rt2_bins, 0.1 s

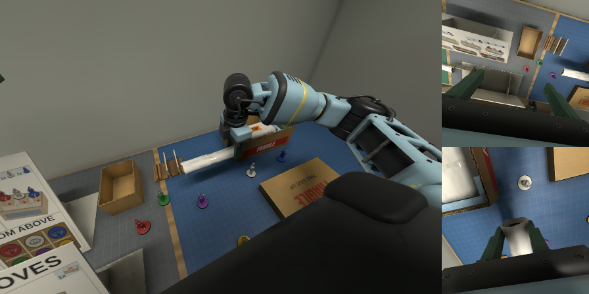R 475 -225 131, 0 -1 -100, -100 1 0, 41. L 517 223 427, 0 0 -100, 0 -100 0, 110. Base. Head -26 46. Camera 181 -35 504, 63 -30 -72, -44 -90 0

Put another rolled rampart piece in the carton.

0 138 112 131 128 128 128 183 128 128 128 128 128 128 0 128 128 128 128 128
